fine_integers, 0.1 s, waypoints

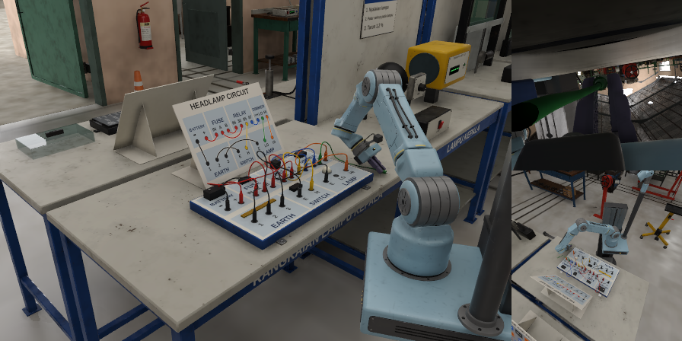R 161 -491 -9, -74 33 -59, -39 -92 -1, 10. Base. Camera 217 991 666, 24 -87 -43, -96 -26 0
16121,-49125,-878,-25899,5223,13061,1020,0,0,0

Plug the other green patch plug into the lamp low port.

16460,-48901,3357,-25873,5341,12996,0,66,11,-4
